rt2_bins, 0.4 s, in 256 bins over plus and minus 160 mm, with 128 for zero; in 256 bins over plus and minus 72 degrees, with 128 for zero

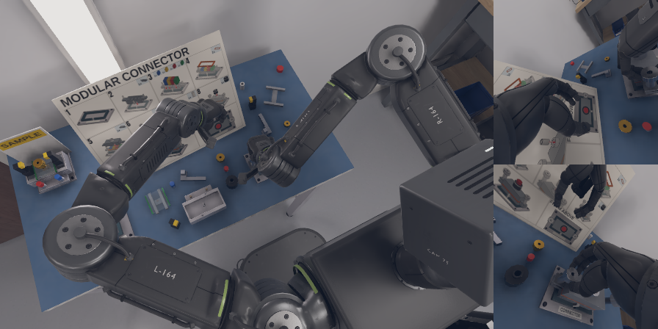R 406 58 938, 0 0 -100, 98 -19 0, 16, tips 6 26 103, 20 57 105, 5 52 103, -9 36 47, -18 35 42. L 522 128 977, 0 0 -100, -53 85 0, 41, tips 13 -12 104, 20 -66 105, 6 -66 105, -8 -34 55, -18 -33 50. Base. Camera 151 245 1711, 30 -19 -94, -44 -90 4

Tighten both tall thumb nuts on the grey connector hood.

0 128 128 128 128 128 128 160 131 120 129 128 131 128 128 133 129 128 127 131 128 127 130 128 128 128 128 128 128 125 128 128 128 128 128 128 128 128 128 128 128 128 128 128 128 128 128 128
